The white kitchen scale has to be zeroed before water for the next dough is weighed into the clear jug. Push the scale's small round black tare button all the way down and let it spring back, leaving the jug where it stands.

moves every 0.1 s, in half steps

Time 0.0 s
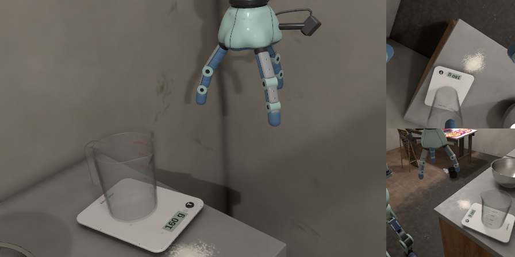C526 R521564407500600500433500426142t500418647i571541647m429541647e605490388

hold
Rt500508503i497498502m503498502
Rt500537510i482492507m517490507
Rt500569507i462482510m536479510
Rt500590489i451476507m546473507
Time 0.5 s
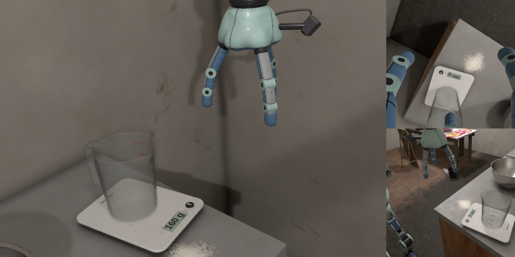C526 R521564407500600500433500426101t500454657i555534653m444532653e605490388

Rt500577476i457478502m542475502
Rt500545479i473486499m526485499
Ri493497499m506496500
Rt500505496i499499499m502499499
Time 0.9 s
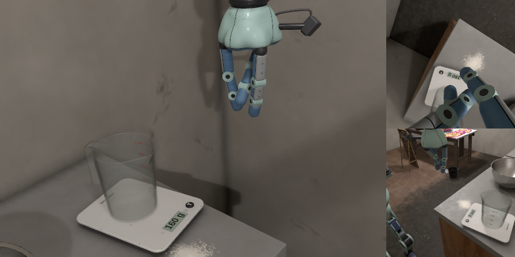C526 R521564407500600500433500426030t500527635i516514656m482510656e605490388

Rt500496503i493494491m504497492
Rt500481510i496494475m508496474
Rt500473514i502497458m502500458
Rt500480508i506501465m496503464
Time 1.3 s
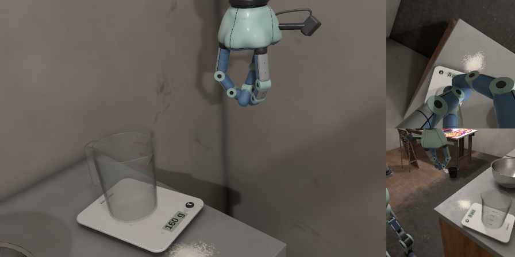C526 R521564407500600500433500426011t500520639i508506640m491505640e605490388

Rt500484507i504504475m495505476
Ri503503492m498503489
Rt500494501i503502497m497502496
Ri502501498
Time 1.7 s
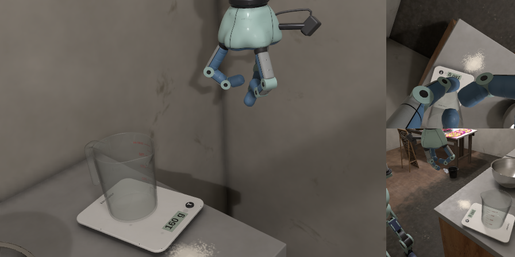C526 R521564407500600500433500426011t500504645i516509611m484509609e605490388

R494508502501494502500
R487520506505484503500
R478536511508474504500
R470550515510468505500
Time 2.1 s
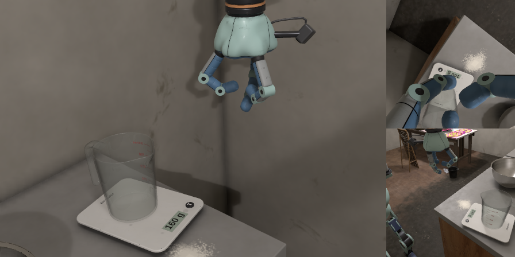C526 R518568409498600504441502419010t500500646i517510608m483510609e603491388

R463560518510466505500
R461564519511466507500
R460566521511466507500
R460568521511464507500
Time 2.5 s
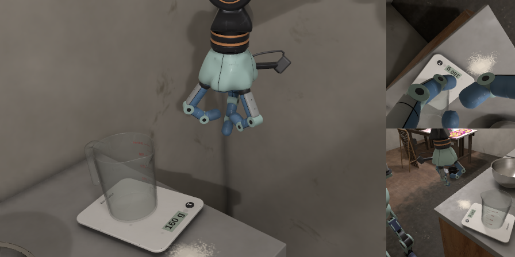C526 R511580413494599509461506408010t500500646i517510608m483510609e596495390

R461568522511464507500
R461568522511466507500
R463570521511466507500
R461570519512464508500
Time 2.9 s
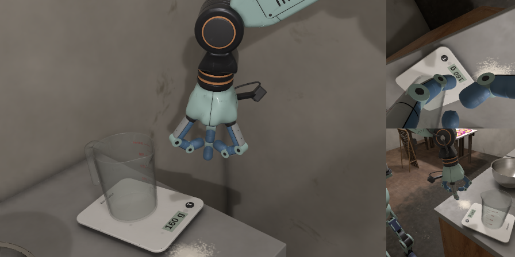C526 R501597418486598514489513401010t500500646i517510608m483510609e588502392

R463566518512464508500
R469560519511466507500
R475552516511466507500
R478544514511464507500
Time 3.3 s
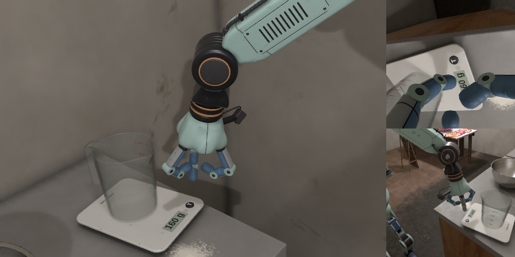C526 R493610422477596517515521403010t500500646i517510608m483510609e582508394

R484534509510470505500
R488524508508476506500
R493514504504486505500
hold
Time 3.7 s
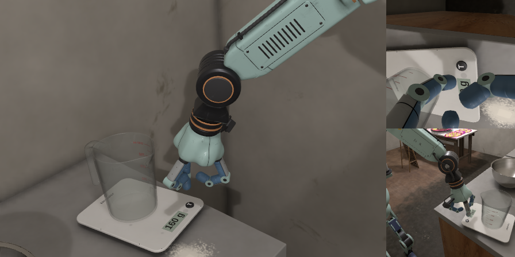C526 R491616424471594518531527409010t500500646i517510608m483510609e580510395

hold
R500502500
R502514499
R505528496
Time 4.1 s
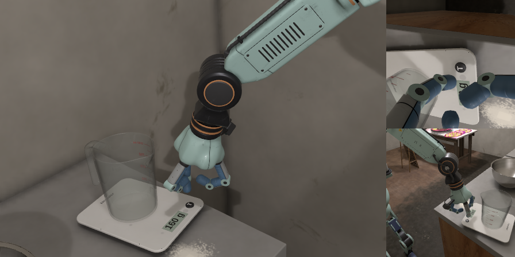C526 R491618423471594518531527409010t500500646i517510608m483510609e580511395

R503528497
R502522499
R500518500
R500516500
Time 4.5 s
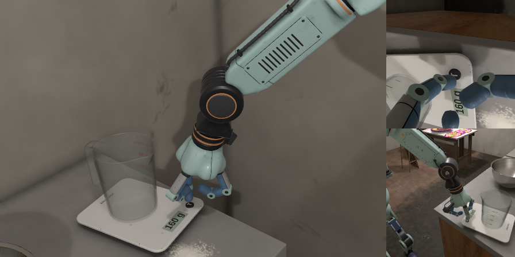C526 R491623423471594518531527409010t500500646i517510608m483510609e578513396

R500514500
R500512500
R500508500
R500508500
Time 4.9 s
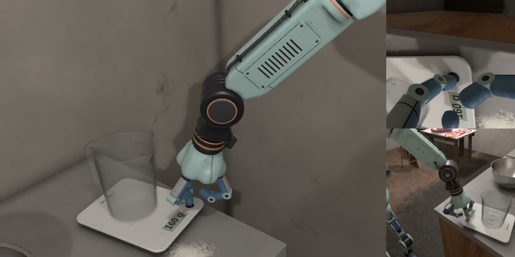C526 R491625423471594518531527409010t500500646i517510608m483510609e577514396

R500508500t500500501
Rt500500501
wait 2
R502490499
R502470499t500499501
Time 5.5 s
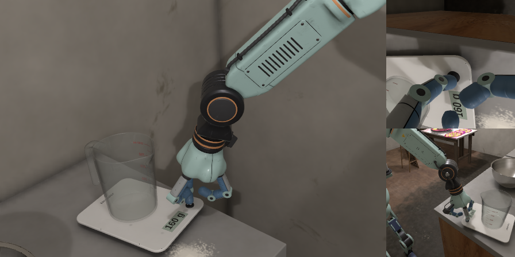C526 R491623423471594518531527409010t500500647i517510608m483510609e578514396

R506442495
R514420491
R525410484
R534412479
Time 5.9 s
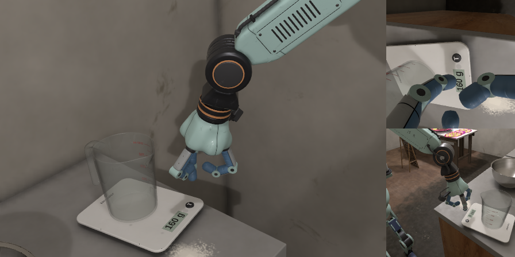C526 R495606420470594518531527409010t500500647i517510608m483510609e585505393

R540422476
R540436476
R533456480
R522474486
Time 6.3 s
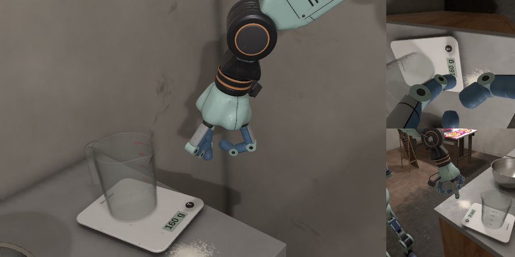C526 R503594416470594518531527409010t500500647i517510608m483510609e596495390

R510490494
R504498499
R500500500
hold
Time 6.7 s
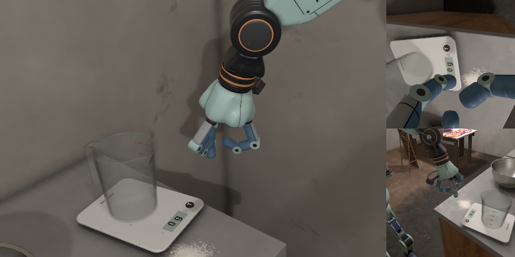C526 R504593415471594518531527409010t500500647i517510608m483510609e598494389

hold
hold
hold
hold
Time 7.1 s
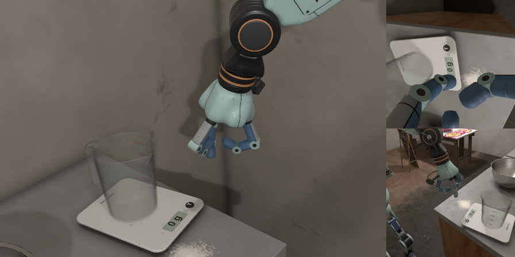C526 R504593415471594518531527409010t500500647i517510608m483510609e598494389

hold
hold
hold
hold
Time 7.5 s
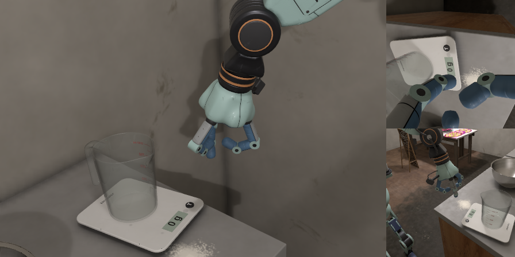C526 R504593415471594518531527409010t500500647i517510608m483510609e598494389

done
